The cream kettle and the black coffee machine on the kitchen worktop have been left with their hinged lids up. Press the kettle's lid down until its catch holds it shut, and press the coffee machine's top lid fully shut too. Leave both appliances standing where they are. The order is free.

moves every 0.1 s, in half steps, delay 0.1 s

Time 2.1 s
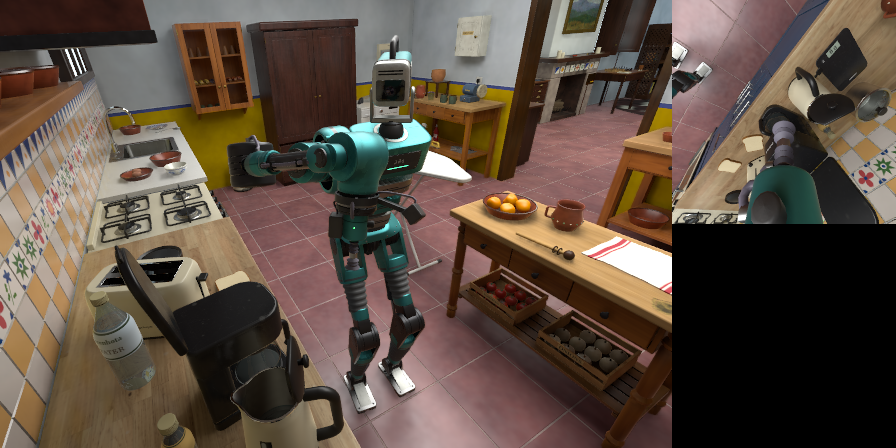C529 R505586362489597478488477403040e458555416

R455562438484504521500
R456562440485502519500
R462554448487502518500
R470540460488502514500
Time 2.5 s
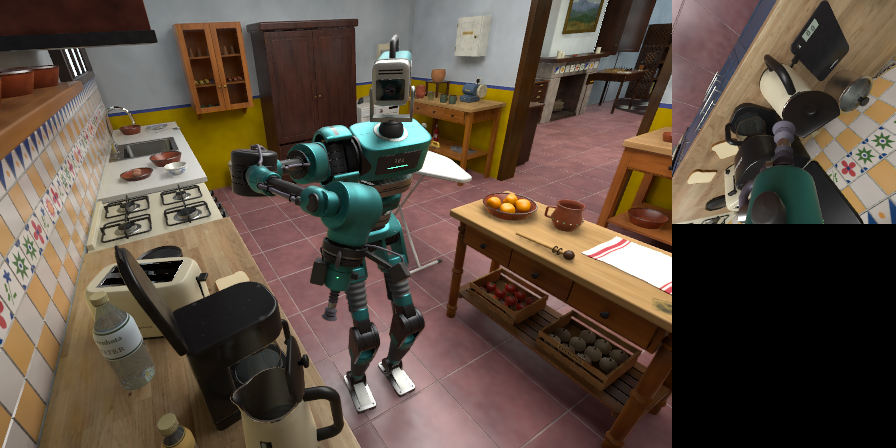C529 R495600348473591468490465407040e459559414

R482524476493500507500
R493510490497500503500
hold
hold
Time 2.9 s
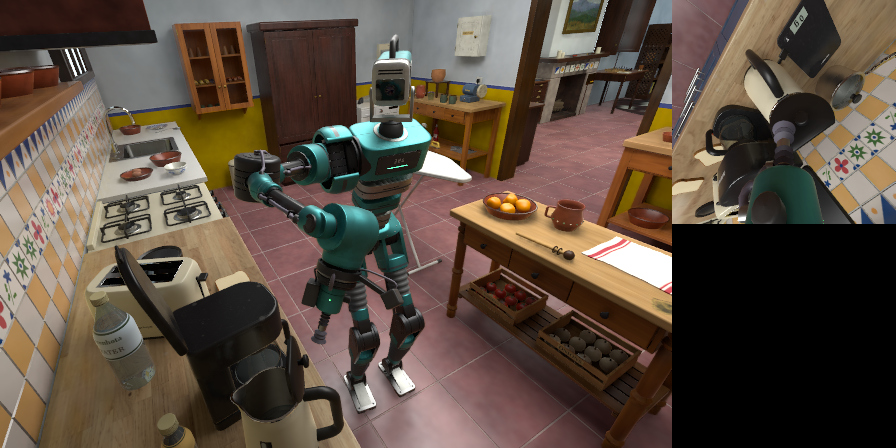C529 R492604344468588465492460409040e461561413

R483502500
R463504499
R455504499
R455506499
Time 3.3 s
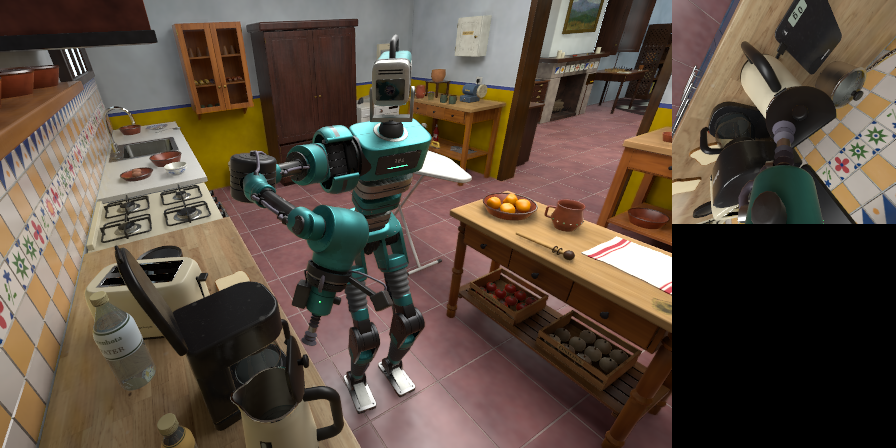C529 R487605344468588465492460409040e458562414

R453510498
R448516497
R445526497
R446538496
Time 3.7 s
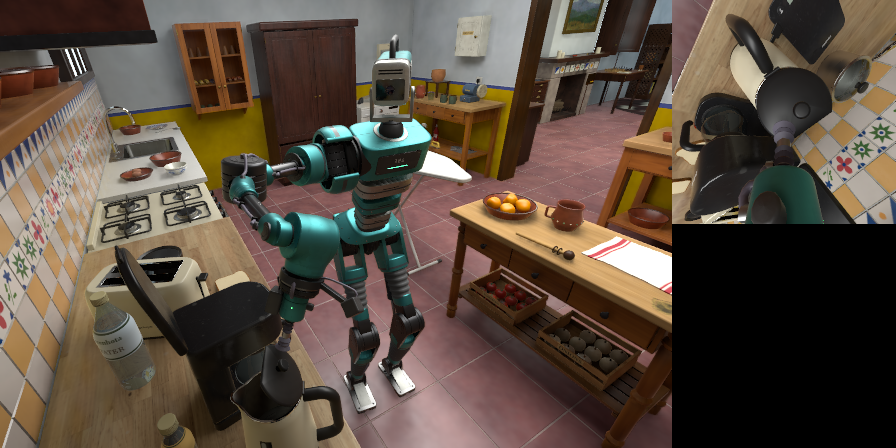C529 R476607343469588465492460409040e452564417

R455546496
R465548498
R477544499
R487536501
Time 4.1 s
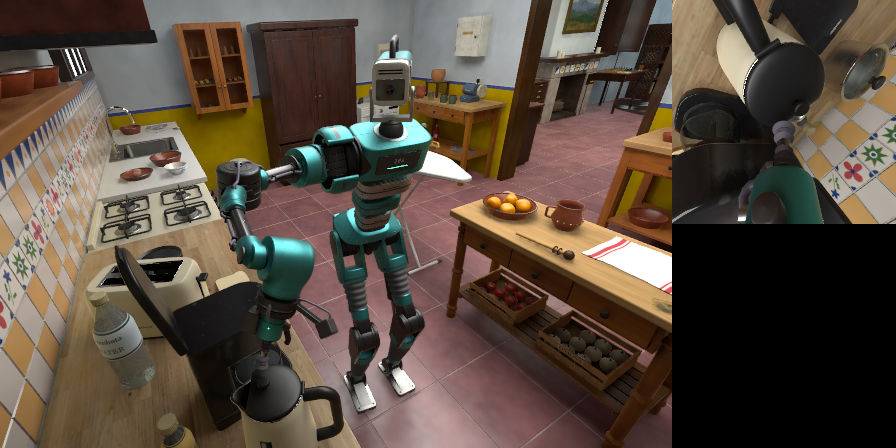C529 R466617342468588465492460409040e448568420

R496528501
R500526500
R500530500
R500532500
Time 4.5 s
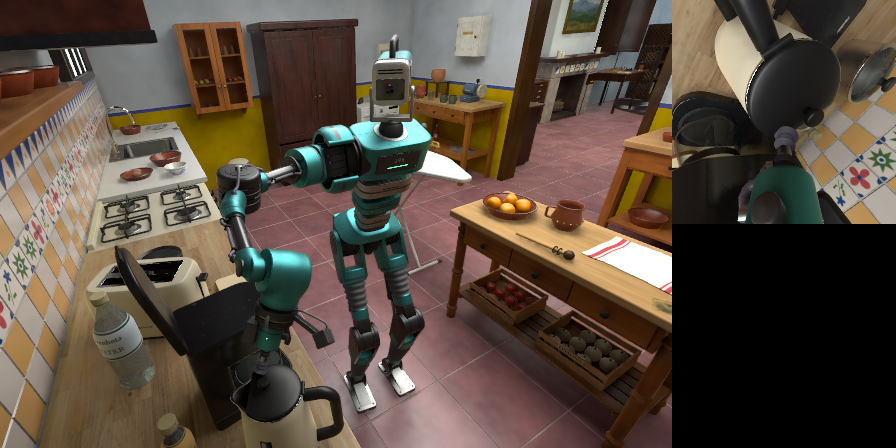C529 R466622343469588464492460409040e448570420

R499532499
R496532496
hold
hold
R494500497496502504500
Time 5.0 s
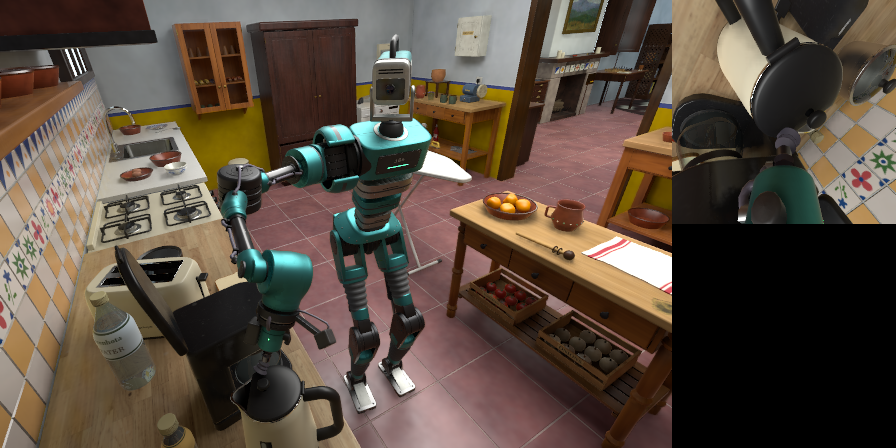C529 R466623343469588464492460409040e448571420

R493472498490504507500e491484508
R481440507480506511500e478478521
R471420519473508515500e464480535
R463420522469508516500
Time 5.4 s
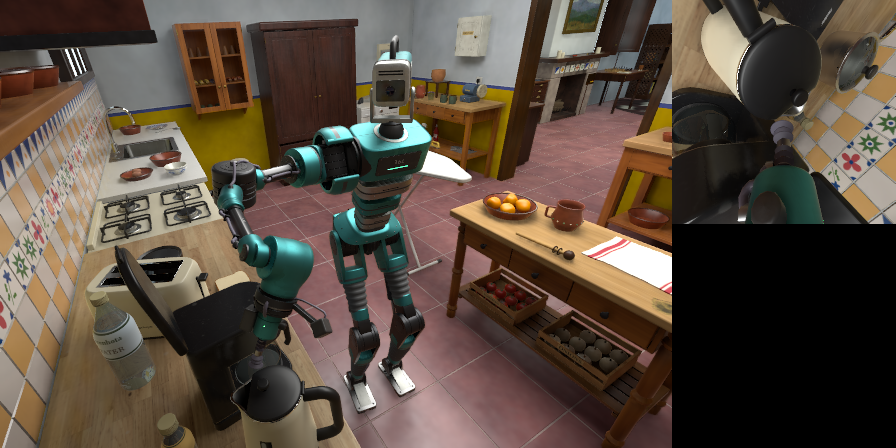C529 R463614344463582456491450414040e445568422

R457428522469510516500
R456430523470510515500
R454432524470510515500
R451434524469508516500
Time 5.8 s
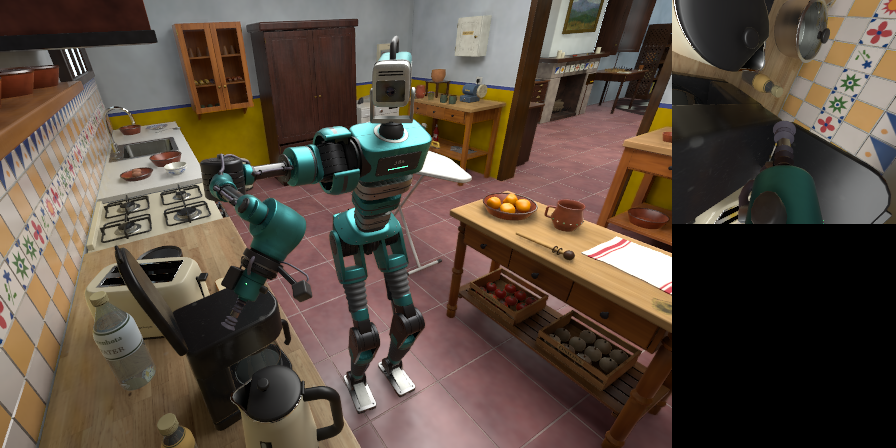C529 R454598349451565441493430429040e436568432

R451434524469508516500
R453434523470510515500
R453436523470510515500
R453436523469510516500
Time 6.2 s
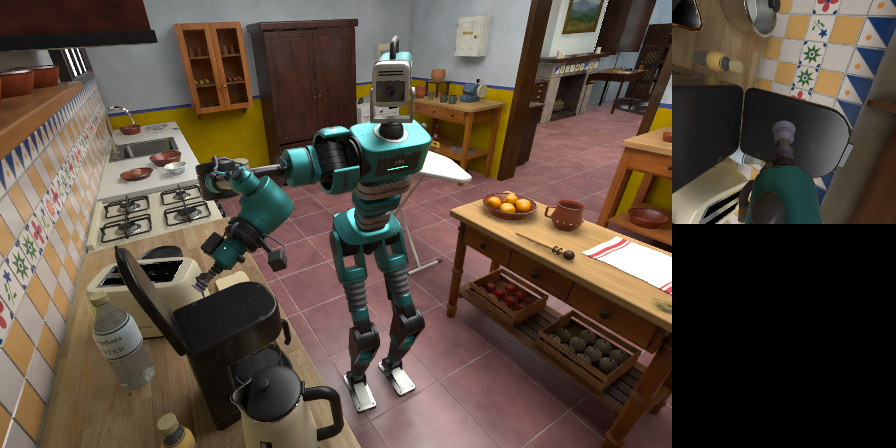C529 R443583355440543432498415448040e429572441

R454438524470510515500
R464450520477508514500
R474464514484504510500
R486480505490502504500
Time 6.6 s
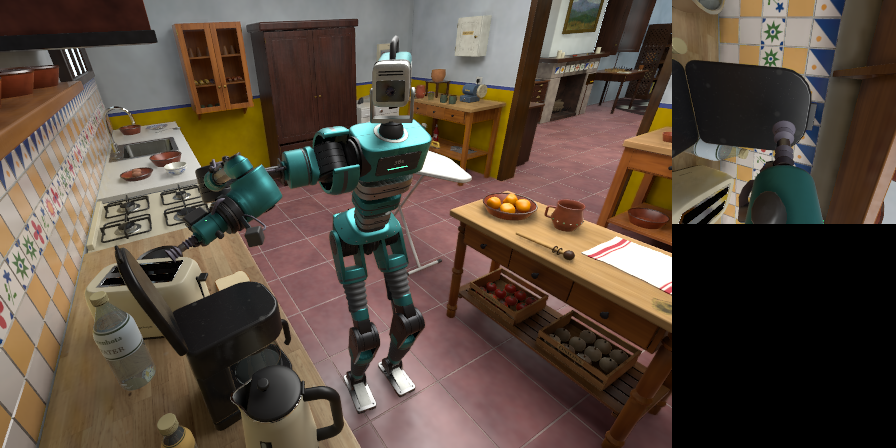C529 R434571360433523430504406466040e426577448

hold
R500500500
hold
R497502497501502501460
R485506487501504501500
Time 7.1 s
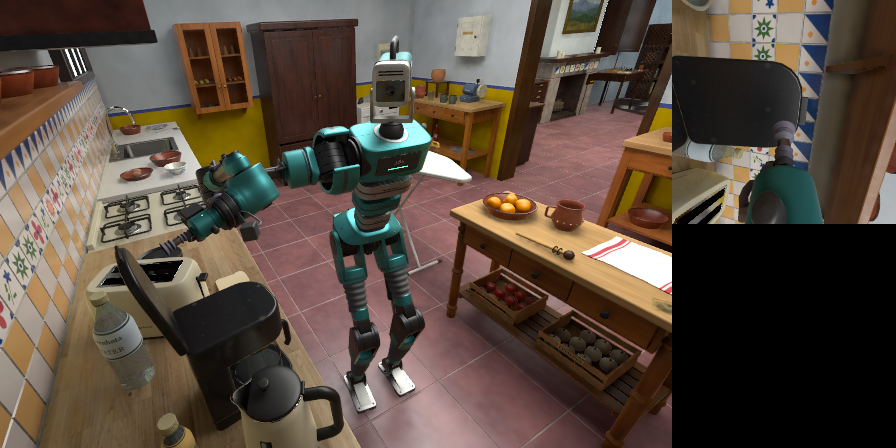C529 R433569360432520429505405468040e425578449

R471508475500508500500
R468508475500508500500
R474506478500508500500
R478504483500506500500
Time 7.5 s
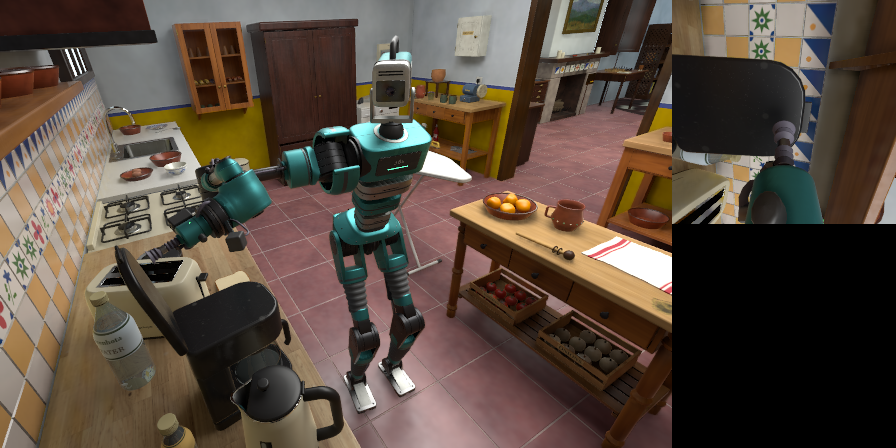C529 R428571356429520433504405468000e426576447

R485504487500504500500
R492502494
hold
hold
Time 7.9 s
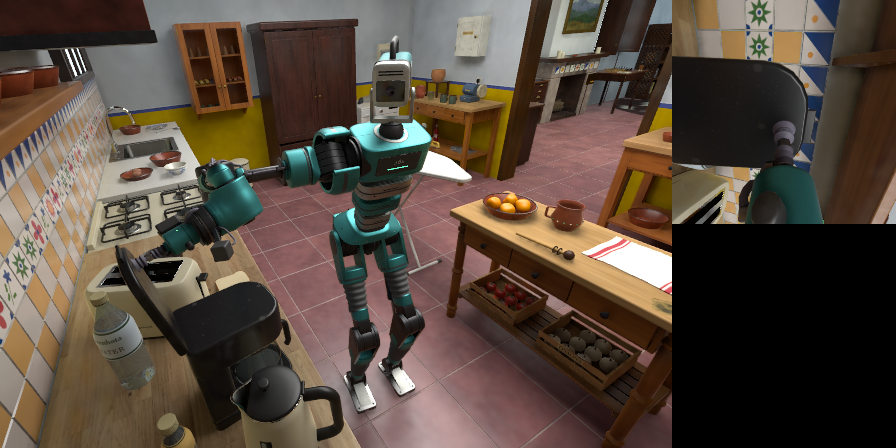C529 R424571353426520435503405468000e427575445

hold
R521500516499494501500
R540498531496490504500
R549502539496488504500
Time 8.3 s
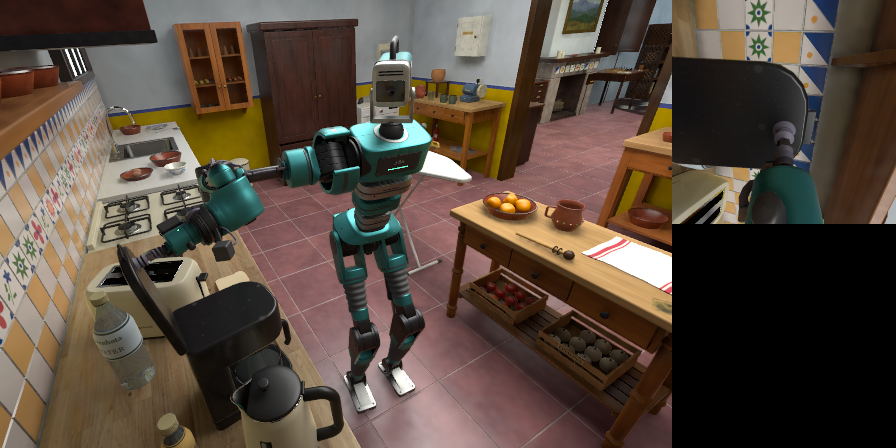C529 R426571354427519434504405469000e427576446

R553508541497486503530
R560518545504486496500
R567528550512488489500
R570542550519488482500
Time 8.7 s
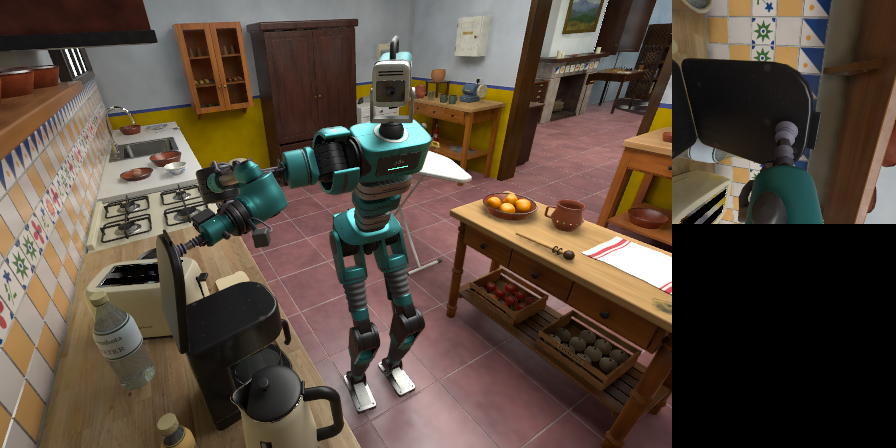C529 R438573363433517427509405470000e425579451

R570558550525488479500
R564572547527490479500
R557578542529490478500
R550578535529490478500
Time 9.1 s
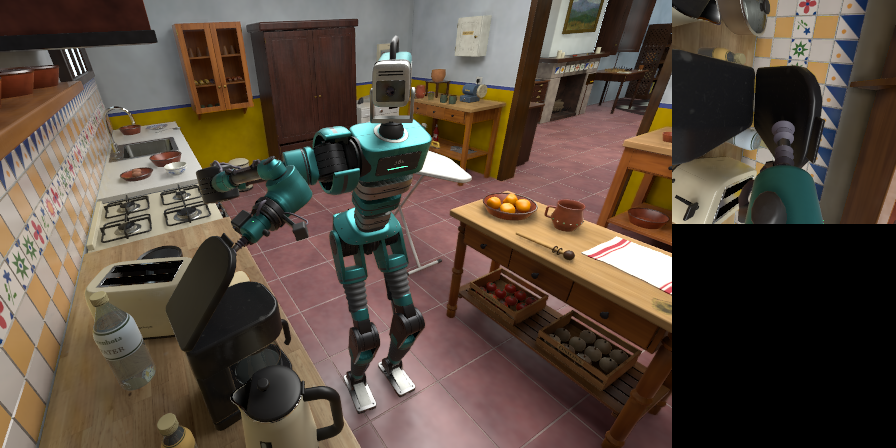C529 R453585374443537426499410456040e424579451

R543572531527492479500
R539558526523494484500
R533544523516498490500
R525538518509500495500
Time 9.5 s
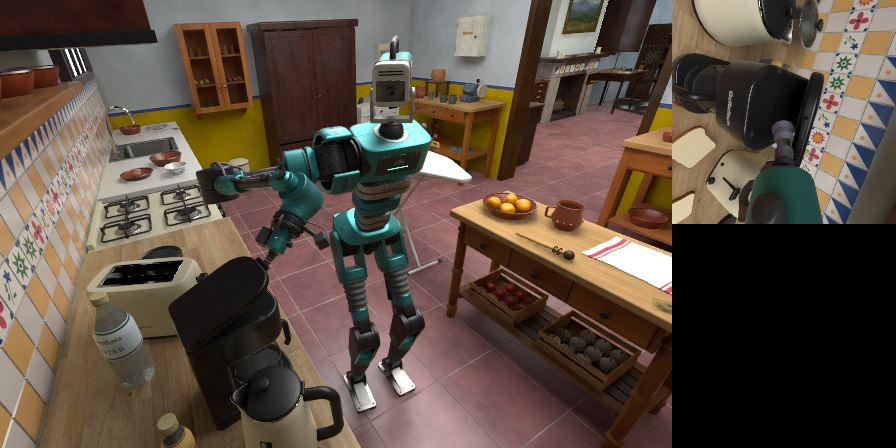C529 R463600381455558432490421439040e425579450

R517534512
R507530507
R503524503
R500516500
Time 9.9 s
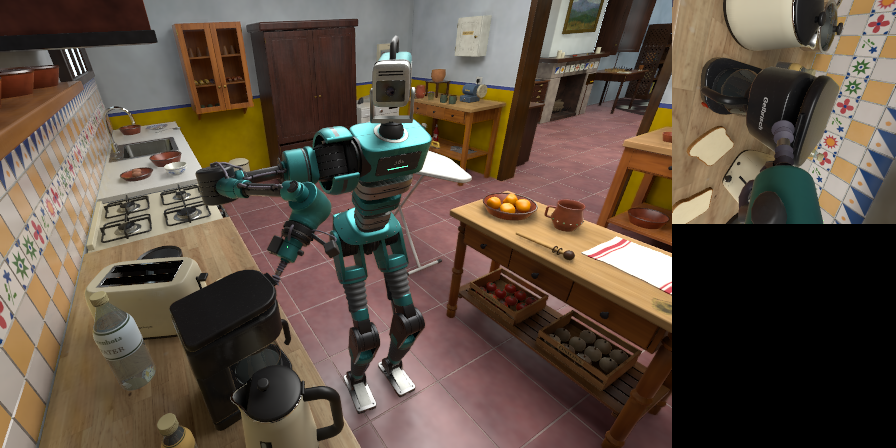C529 R467608384456562435488424436040e425578448

R500510500
R500508500
R500506500
R500506500
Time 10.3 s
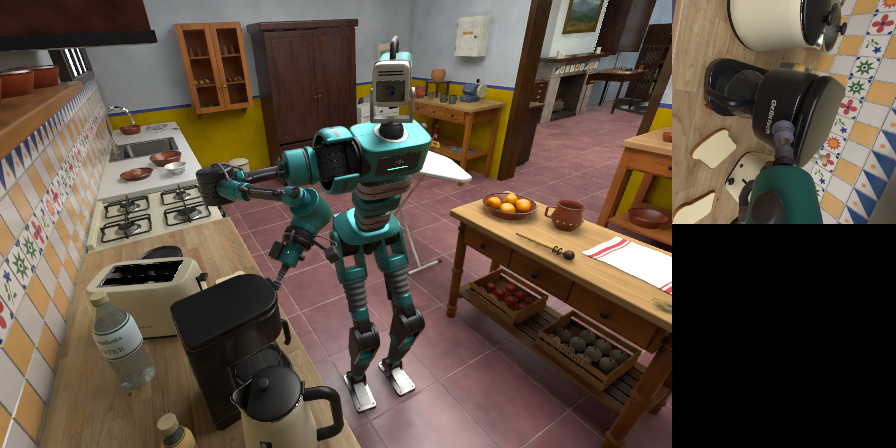C529 R467611384456562435488424436040e425578448

R500506500
R500506500
R503506500
R511502506504498496500
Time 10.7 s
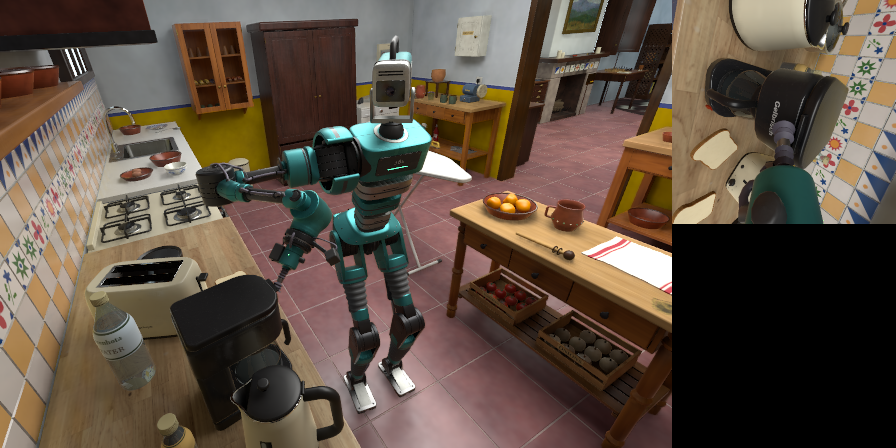C529 R467612384456562435488424436040e425578448

R518494513510496490500
R517472515519496485500
R510452507525496479500
R489444491527494477500
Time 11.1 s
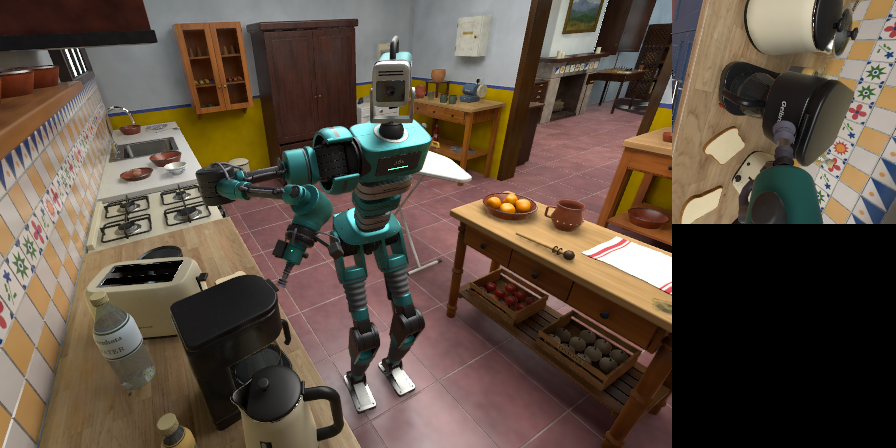C529 R470610387462569439485430430040e426578448

R467448477527494477500
R449470463525496479500
R443496458519496482500
R458520468514496486500
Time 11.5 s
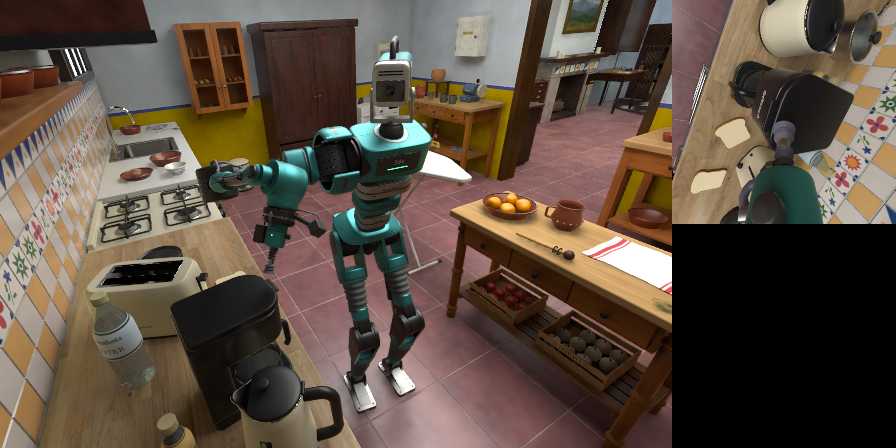C529 R464600382478586454477449417040e425578450

R479534484512498489500
R493534496
R497528500501500499500
R500516503
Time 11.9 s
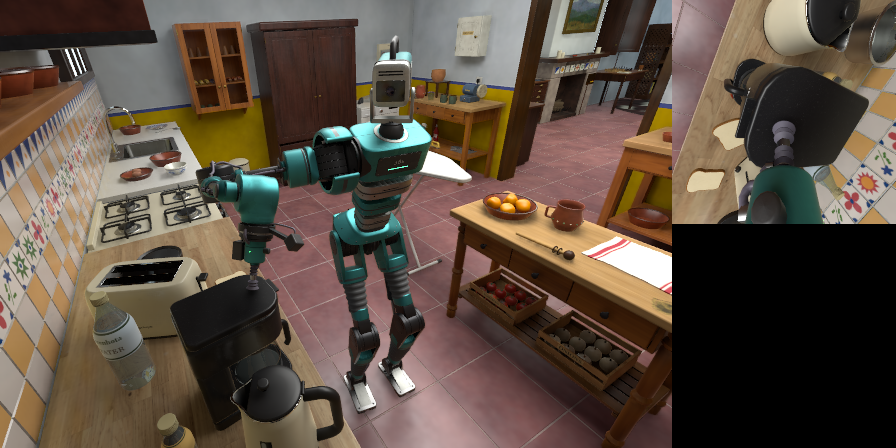C529 R458605378486591461475458413040e424578451

hold
R500508500
hold
R500504500
R500486500
R500464503
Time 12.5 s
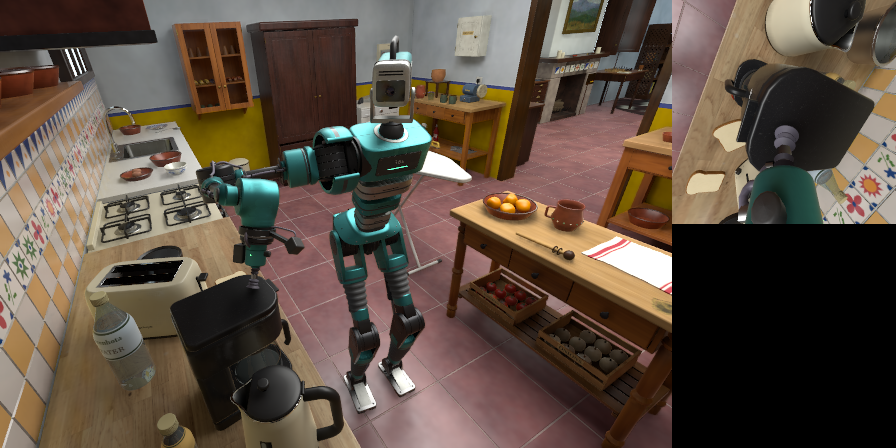C529 R458607378486591461475459412040e424579451

R503442509
R508428517
R511428529
R513434534
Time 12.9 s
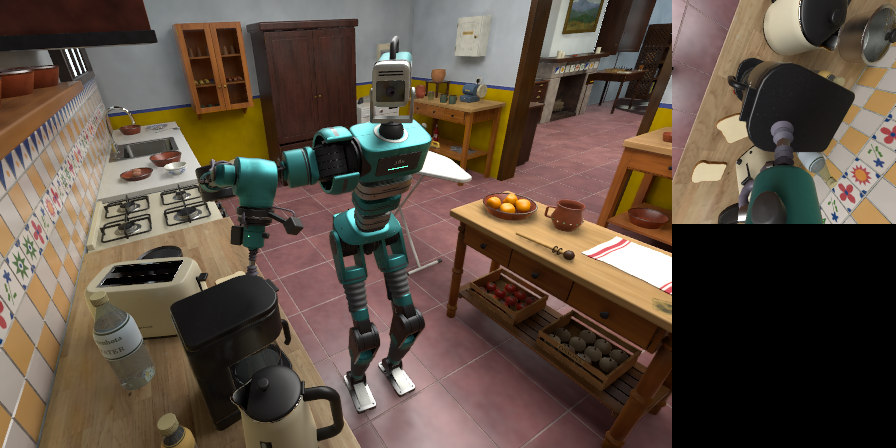C529 R459595380486591461475459412040e425577450

R512448533
R509462524
R504482513
R501494504
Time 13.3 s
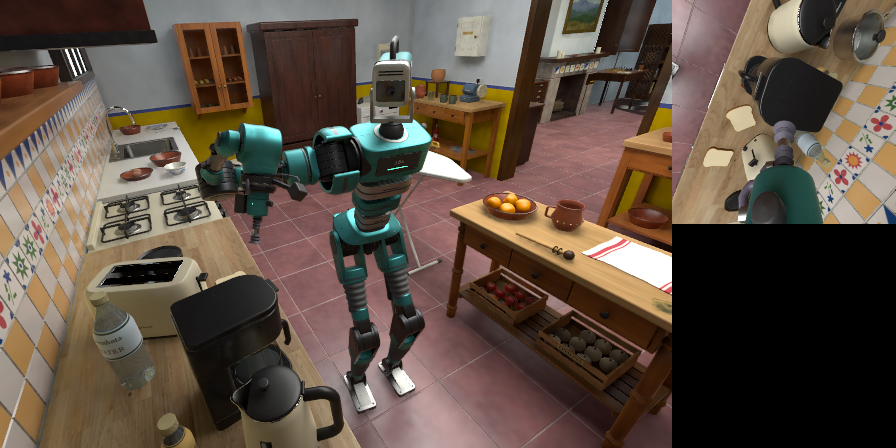C529 R461583387486591461475458413040e425575449

R500500500
hold
hold
hold
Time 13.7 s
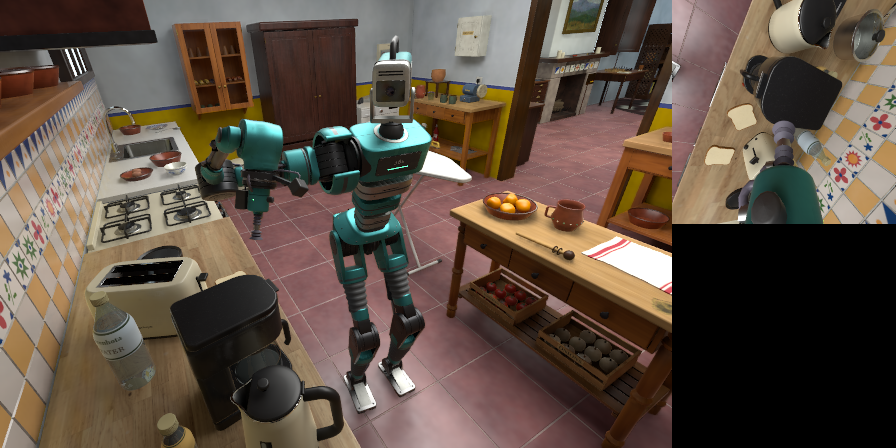C529 R461582387486591461475459412040e425575449

hold
hold
hold
hold
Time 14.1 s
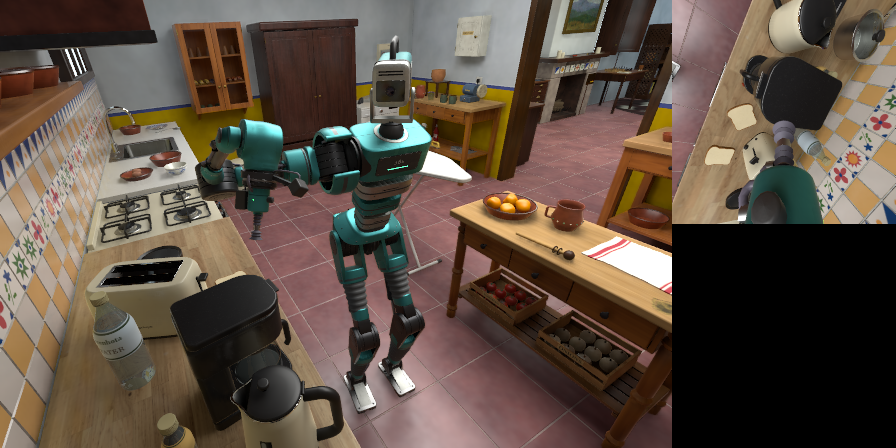C529 R461582387486591461475459412040e425575449

hold
hold
hold
hold
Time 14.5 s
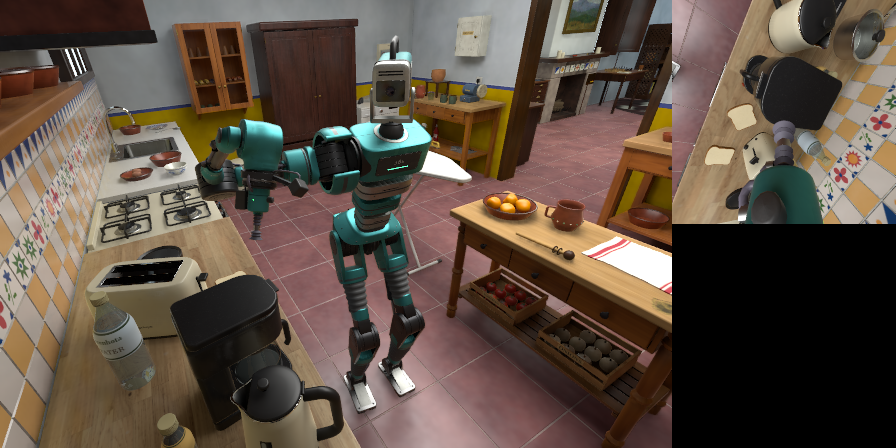C529 R461582387486591461475459412040e425575449

done
